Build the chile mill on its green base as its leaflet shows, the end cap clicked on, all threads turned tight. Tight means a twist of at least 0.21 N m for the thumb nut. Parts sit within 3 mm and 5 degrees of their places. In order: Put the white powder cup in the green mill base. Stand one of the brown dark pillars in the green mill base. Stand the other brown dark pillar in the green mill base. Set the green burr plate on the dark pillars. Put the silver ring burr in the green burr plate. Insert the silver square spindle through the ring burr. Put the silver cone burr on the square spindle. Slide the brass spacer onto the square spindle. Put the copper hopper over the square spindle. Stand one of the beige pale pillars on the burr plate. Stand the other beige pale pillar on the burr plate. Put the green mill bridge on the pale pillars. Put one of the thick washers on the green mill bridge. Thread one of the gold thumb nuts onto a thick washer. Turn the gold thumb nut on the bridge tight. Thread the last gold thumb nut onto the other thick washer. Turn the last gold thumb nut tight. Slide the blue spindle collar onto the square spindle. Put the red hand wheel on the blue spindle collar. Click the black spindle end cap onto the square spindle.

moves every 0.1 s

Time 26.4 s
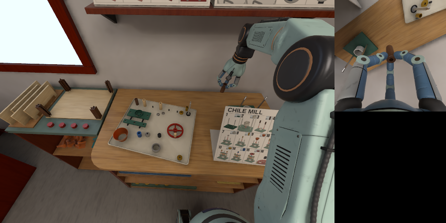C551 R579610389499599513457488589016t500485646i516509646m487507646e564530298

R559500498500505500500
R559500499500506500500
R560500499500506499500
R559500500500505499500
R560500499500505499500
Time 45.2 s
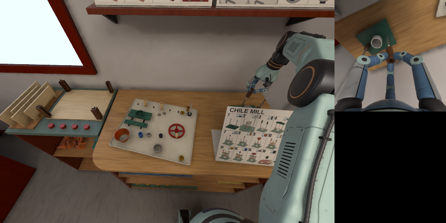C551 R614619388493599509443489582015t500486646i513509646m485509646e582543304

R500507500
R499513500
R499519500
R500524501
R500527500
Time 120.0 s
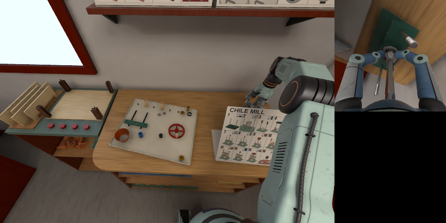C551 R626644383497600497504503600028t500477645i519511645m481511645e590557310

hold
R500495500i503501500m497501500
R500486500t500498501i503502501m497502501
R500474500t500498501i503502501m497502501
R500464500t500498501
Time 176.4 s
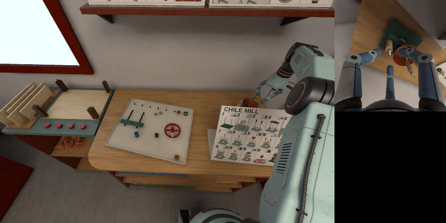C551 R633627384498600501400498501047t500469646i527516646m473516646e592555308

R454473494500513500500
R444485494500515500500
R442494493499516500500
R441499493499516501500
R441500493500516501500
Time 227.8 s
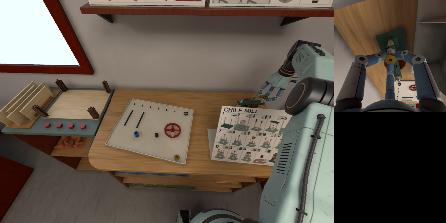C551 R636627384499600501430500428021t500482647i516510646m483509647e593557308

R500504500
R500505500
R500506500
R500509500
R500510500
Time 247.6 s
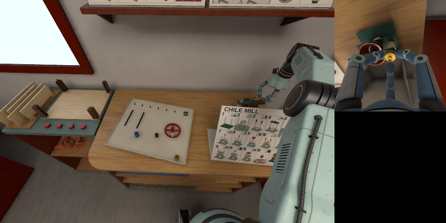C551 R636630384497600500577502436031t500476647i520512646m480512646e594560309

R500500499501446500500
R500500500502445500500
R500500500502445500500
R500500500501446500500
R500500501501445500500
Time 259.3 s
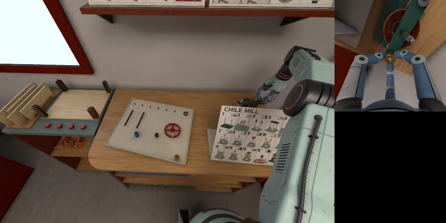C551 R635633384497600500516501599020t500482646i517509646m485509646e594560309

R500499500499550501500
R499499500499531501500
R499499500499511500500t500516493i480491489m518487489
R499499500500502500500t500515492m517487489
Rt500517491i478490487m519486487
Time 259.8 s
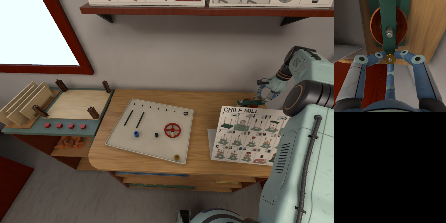C551 R635633384497600499551502586021t500482647i517509646m485509646e594560309

Rt500520490i476488485m522484485
R500499500500503500500t500521488i474487483m525483482
R500499500499518500500
R499499500499535500500m524483483
R499499500499542500500t500519491i477489486m521485486
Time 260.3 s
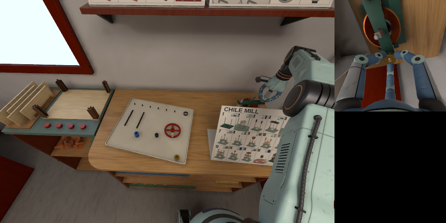C551 R635633384497600499578503563020t500482646i516509646m485509646e594560309

R499499500499541500500t500515493i481491490m517487490
R499499500499526500500t500517491i478490487m519485487
R499499500500509500500t500519490i475489485m520482485
Rt500521489i473489483m522479483
hold
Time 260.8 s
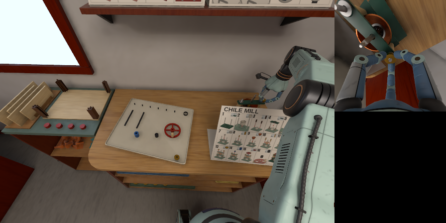C551 R635633384497600499593503536020t500482646i517508646m486511646e594560309

R499499501500503500500m521478483
R499499501500515500500i473489483
R499499500499528500500
R499499500499535500500
R499499501499535500500m520477483
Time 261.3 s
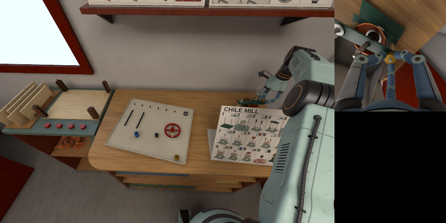C551 R635633384497600499600503501020t500482646i516509646m486511646e594560309

R499499500500522500500
hold
Ri473491484m519475483
R499499501
Rm518474483
R499499501500504500500
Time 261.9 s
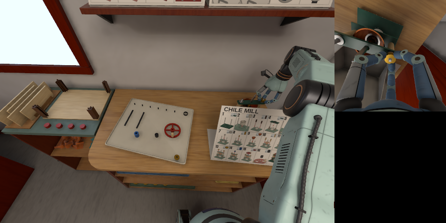C551 R635633384497600499598503482020t500482646i516508646m487512646e594560309

R499499501500524500500i473492484m518473482
R499499501499541500500
R499499501499531500500
R499499501500512500500t501522488i473492485m517471482
hold
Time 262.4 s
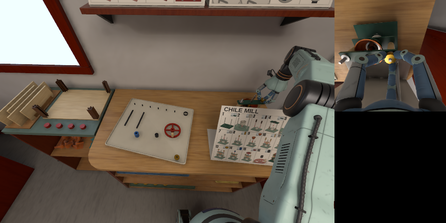C551 R635633384497600499583502444020t500481647i516508646m488513646e594560309

Rt501522488i473493485m515469481
R500499501500502500500
R500499501500509500500t501522488i473494485m515468481
R499499501500515500500
R499499501500511500500
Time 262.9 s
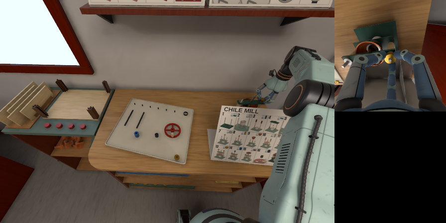C551 R635633384497600499576502435020t500481647i517508646m488513646e594560309

R500499501500505500500
hold
Rt501522488i472496485
R501499501500504500500t501521489i470493483m520488487
R500500497499516500500i474487484m519507494
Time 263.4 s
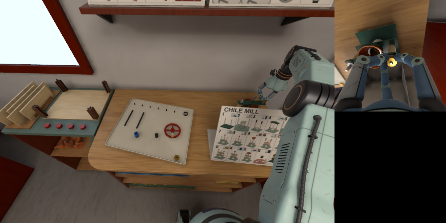C551 R635633384497600500571502429011t500491642i510514645m490488638e594560309

R499499496499527500500i478485485
R498498496499521500500t500510494i479481484m519506493
R497499497t500510494i478483484
hold
Ri477488485
Rt500508495i482491489m514499493
Rt500503498i493497497m505501498
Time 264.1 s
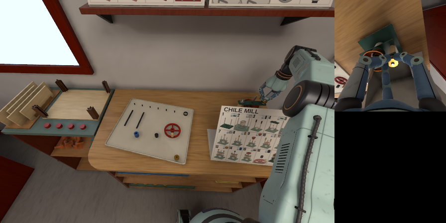C551 R636633384497600500552501415008t500493642i512510645m490490639e594560309

Rt500499500i501500500m499501500
Rt500497500i502501500m498502500
Rt500495500i503502499m497503500
Rt500487502i508504499m490512504
Rt500485503i509504499m491517506
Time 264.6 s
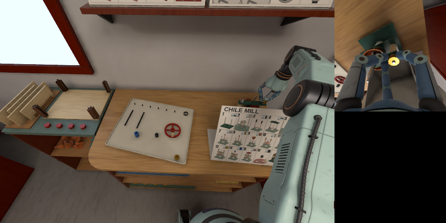C551 R635632384497600499552501415019t500487643i519513646m484493640e594560309

Rt500488503i509503500m493517505
Rt500493502i502500501m494510504
Ri499498501m498509502
Rt500498501
R500495500m500503500
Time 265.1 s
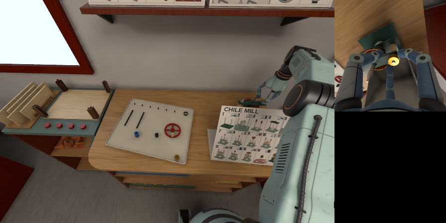C551 R635632384497600499552501415038t500473646i524514647m477513646e594560309

R500490500m500501500
R500492500500501500500
R500497500
hold
hold
R502504495t500503499i497498499m503499499
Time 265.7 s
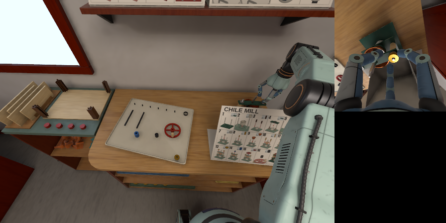C551 R635630384497600499552501414038t500473647i524514647m477513646e594559309

R504507491500497501500t500510497i488493496m511494496
R504503493501481501500t500504499i495497499m504498499
R502497498502464500500t500510496i488493494m512493495
R500497500502456499500t500496502i505503502m495502503
R500499500501455499500t500495502i506504503
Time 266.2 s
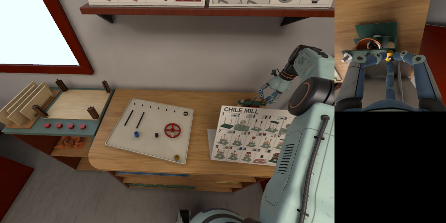C551 R636630381497600500584503446017t500482644i514508643m485508644e594556307

R500500500501455500500i508505504m493504503
R500501500501455500500
R500505500501455500500m499501500
R499507500501458500500
R499506500501475500500
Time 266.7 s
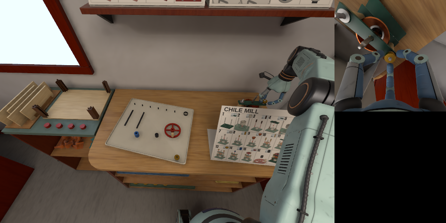C551 R636632381497600500597503526033t500476646i521512647m479512647e594557307

R500502500500491500500
R500500500
hold
Rt500505500i495497500m504498500
hold
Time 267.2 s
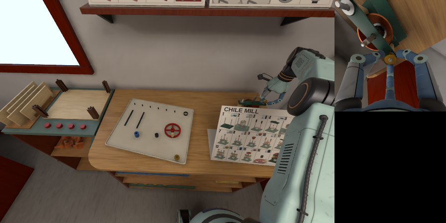C551 R636633381497600500594503534029t500478646i520511647m480512647e594557308

Rt500505500i495497500m504498500
Rt500505500i495497500m504497500
Rt500501500i498499499m501499499
Rt500508496i489493494m511494494
Rt500515492i479488487m520488488
Rt500521489i473485482m526485483
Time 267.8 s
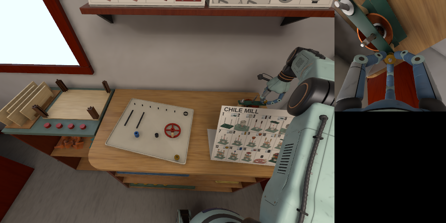C551 R636633381497600500594503533021t500482646i516509646m483510646e594557308

R500499500500503500500t500520489
R500499500500515500500i475485483m524485484
R500499500499528500500
R500499500499533500500
R500499501499532500500i472489483m521482485
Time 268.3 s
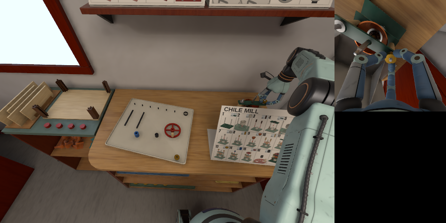C551 R636633381496600499600504494020t500482646i519505646m488512645e594557308

R500499502500521500500i470491483m518482486
Ri469493482m517481486
Ri471495484m519479485
hold
Ri471497484m519477484
hold
R500499499
R501499498i471498484m519476484
hold
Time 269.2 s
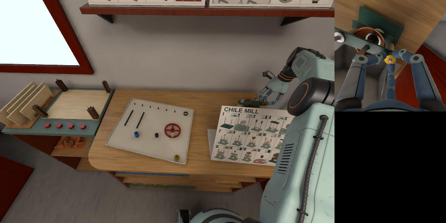C551 R636633381496600500598503482019t500483646i516504646m485511646e594557307

Ri470499484m518476484
hold
Ri469500483
R500499499500511500500
R501499498499528500500
R501499498498540500500
R501499498498545500500t501519490i469502483m519476483
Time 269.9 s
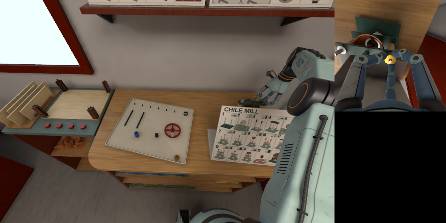C551 R636633381496600500587503450019t500483645i517502645m485513646e594557307

R500499498499536500500t501519490i468505484m517472483
R501498498500518500500t501519490i468508485m515469483
Rt501518490m514466482
Rt501518490i472510487
hold
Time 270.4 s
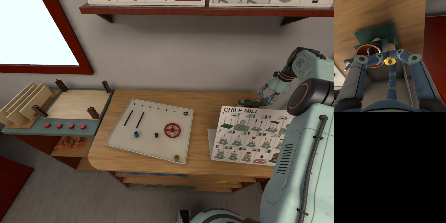C551 R637633381497600500567502426018t500484645i514499644m486517646e594557307

R498498497500510500500
R498498497499525500500
R498498498499527500500
R497499499500516500500
Rt501519489i476505488
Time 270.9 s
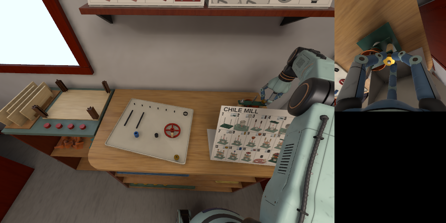C551 R637633381497600500543501410018t500483645i511505644m487517646e594557307

hold
hold
Rt501510495i488501495m510482492
Rt500500501i500499500m501500500
R495499500t500498500i501501500m498501500
Rt500496500i502502500m495501500
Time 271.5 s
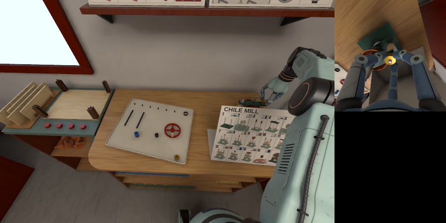C551 R637632381497600500543501410024t500481646i516506646m487520646e594557307

Rt500494500i505505500m493500500
Ri505506500m493499500
Rt500496501i505507501m494494501
hold
R500494500i501501501m498495501
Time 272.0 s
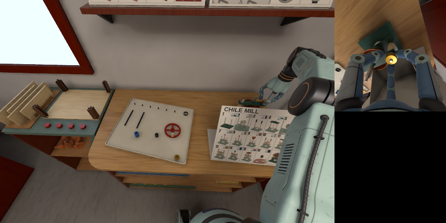C551 R636632381497600500542501409035t500475647i522514646m478515646e594557307

R499485500
R495473496500496500500
R487463489500490500500
R474468482500481500500
R460485475500471500500
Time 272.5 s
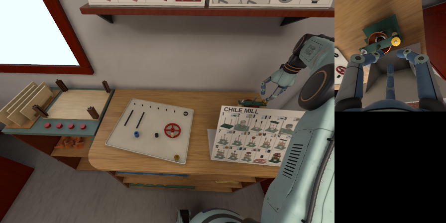C551 R628618376497600500561502420034t500475647i522513647m478513647e589545302

R449501478501464500500
R444511488501463500500
R443517497500464500500
R443519503500465500500
R443519505500466500500
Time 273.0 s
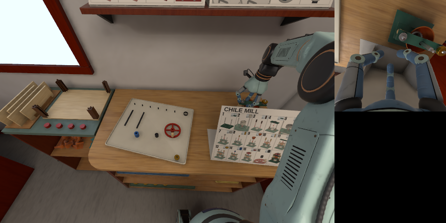C551 R598625371498600500597502477034t500475647i522513647m478513647e573530295

R443519506501466500500
R443519505501465500500
R443519504501465500500
R443520501500464501500
R444520496500463500500
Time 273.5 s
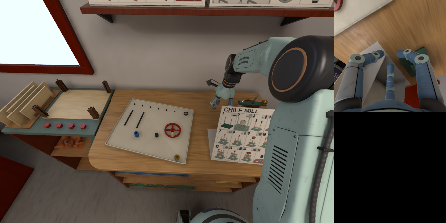C551 R566636373499600499590502543034t500475647i522513647m478513647e560529298

R446520491501462500500
R449519485501462500500
R452519480501463500500
R455519475500462500500
R459518468500462500500
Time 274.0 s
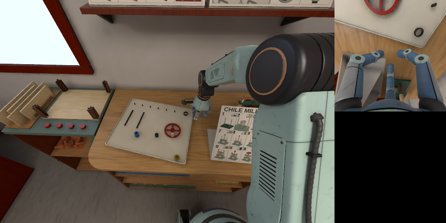C551 R540646362500600500539500592034t500475647i522513647m478513647e548528296

R462518462500462500500
R466517456500462500500
R471516452500464500500
R473517449500465500500
R474516448499465500500
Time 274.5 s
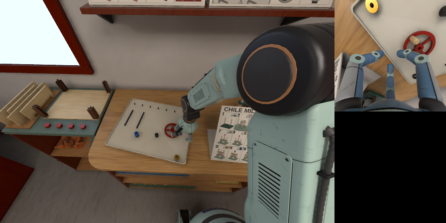C551 R523656336500600501470499595034t500475647i522513647m478513647e540523289

R476515450499466500500
R478514453500469500500
R482512461500475500500
R487509473499482500500
R492507484499489500500
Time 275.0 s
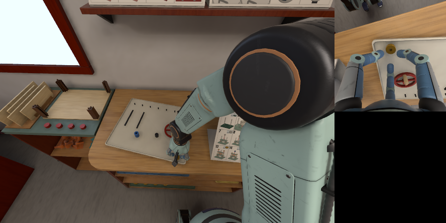C551 R513662317500600501431500572034t500475647i522513647m478513647e533521284

hold
hold
hold
hold
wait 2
R500501501
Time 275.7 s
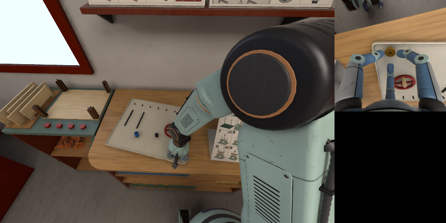C551 R513663315500600500428500570034t500475647i522513647m478513647e532521284

hold
hold
hold
R499507500
R499514500
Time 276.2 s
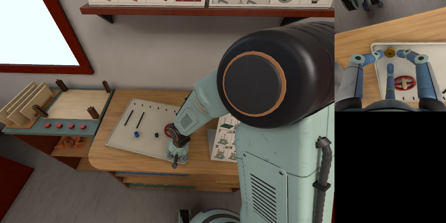C551 R512665316500600500429500570034t500475647i522513647m478513647e532522285

R500515500
R500512500
hold
R500502500
hold
hold
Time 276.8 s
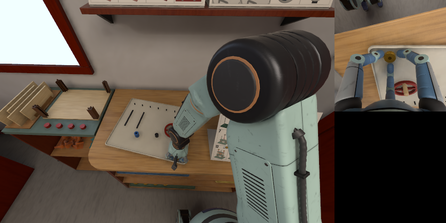C551 R512669315500600500429500570034t500475647i522513647m478513647e530525289

Rt500505500i495497500m505497500
hold
Rt500505500m505497500
Rt500499500i495497500m505497500
Ri494497500m505497500
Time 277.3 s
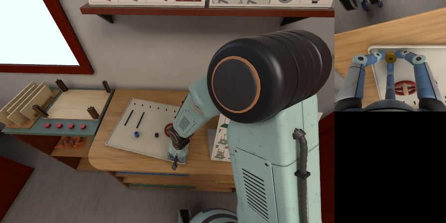C551 R512669315500600500429500570025t500478647i519511648m484510647e530525289

Ri499499499m505497499
Rt500504499i494497497m504497498
Rt500510497i488493494m510495495
Rt500514494i482490491m515492491
Rt500513494i481489490m516491490
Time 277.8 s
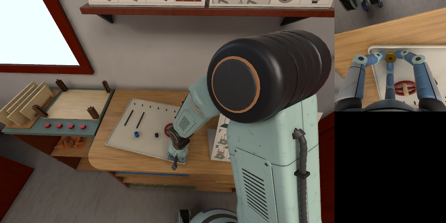C551 R512669315500600500429500570021t500481646i518510647m487507646e530525289

hold
Rm515492491
R500499500i482490490
R500496500
R500492500
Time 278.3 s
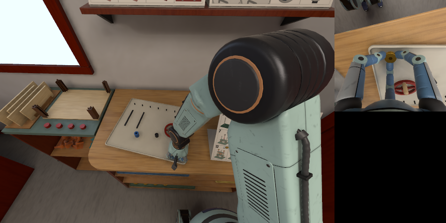C551 R512668315500600500429500570020t500481646i517510647m487507646e530525288

R500489500
R500488500i482489490m516494491
R500492500
hold
hold
hold
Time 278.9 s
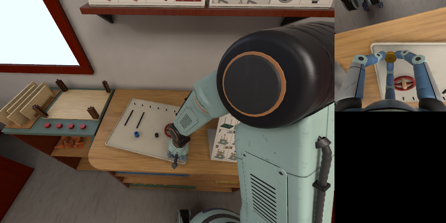C551 R512664315500600500429500570020t500481646i518510647m487507646e532522285

R502489502500499500500
R504478507500497500500
R509469519500492500500
R515464531499486500500
R520464541499483500500
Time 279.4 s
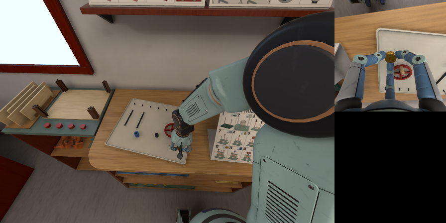C551 R516651324500600500420500561020t500481646i518510647m487507646e538517279

R522467546500481500500
R523469548500480500500
R524469549500479500500
R526470548501478500500
R528470547501478500500i481490490m516495492
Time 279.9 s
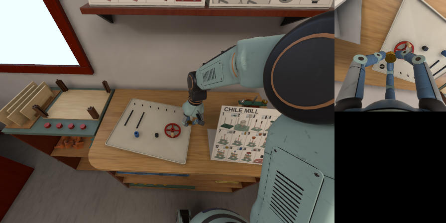C551 R529634350499600499403499526020t500481646i518510647m487507646e545518283

R531472545501478499500
R536474543501476499500
R541477539500475500500
R546480535500475500500
R551485529501474500500
